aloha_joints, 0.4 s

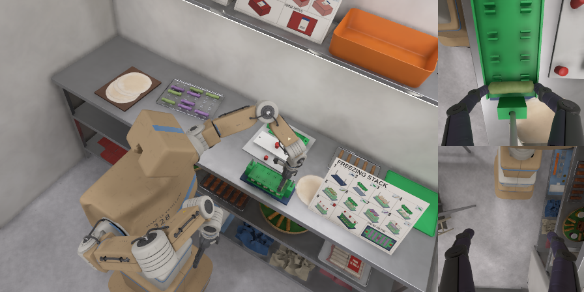R joints 136 -2 -103 107 -61 39 113, 282 -32 242, 0 0 -100, 0 100 0, 126, tips 0 -74 146, 0 74 147. L joints -53 133 16 86 -46 27 33, 389 512 74, -1 0 -100, 0 100 0, 77, tips 0 48 146, 0 -46 147. Torso joints 533. Base. Camera 470 -451 1414, -27 57 -78, 85 53 9
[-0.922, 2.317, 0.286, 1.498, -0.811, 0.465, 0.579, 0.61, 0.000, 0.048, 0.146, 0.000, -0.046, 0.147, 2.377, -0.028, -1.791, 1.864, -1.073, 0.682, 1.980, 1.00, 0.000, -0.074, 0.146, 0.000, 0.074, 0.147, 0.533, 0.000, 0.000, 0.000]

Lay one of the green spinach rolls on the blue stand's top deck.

[-0.922, 2.318, 0.286, 1.495, -0.811, 0.467, 0.578, 0.60, 0.000, 0.048, 0.146, 0.000, -0.046, 0.147, 2.377, -0.028, -1.792, 1.863, -1.073, 0.683, 1.979, 1.00, 0.000, -0.074, 0.146, 0.000, 0.074, 0.147, 0.533, 0.000, 0.000, 0.000]
